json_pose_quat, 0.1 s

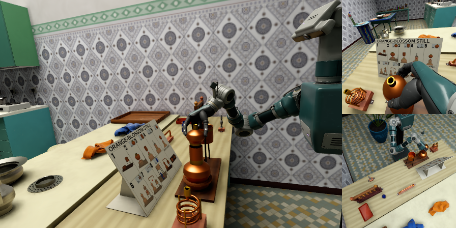R 502 76 243, -2 67 -74, 100 -5 -8, 64, tips 15 3 125, 24 81 126, 6 82 125, -10 43 56, -22 41 51. Base. Camera 297 806 502, 37 -90 -22, -93 -37 -7
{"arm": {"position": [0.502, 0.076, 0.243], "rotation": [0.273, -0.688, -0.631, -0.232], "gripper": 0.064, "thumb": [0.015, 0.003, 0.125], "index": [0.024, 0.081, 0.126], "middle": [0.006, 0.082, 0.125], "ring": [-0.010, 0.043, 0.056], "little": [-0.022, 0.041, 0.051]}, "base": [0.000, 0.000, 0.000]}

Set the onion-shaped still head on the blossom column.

{"arm": {"position": [0.503, 0.074, 0.235], "rotation": [0.300, -0.689, -0.619, -0.228], "gripper": 0.049, "thumb": [0.017, 0.032, 0.123], "index": [0.022, 0.062, 0.123], "middle": [0.006, 0.072, 0.124], "little": [-0.021, 0.041, 0.051]}}
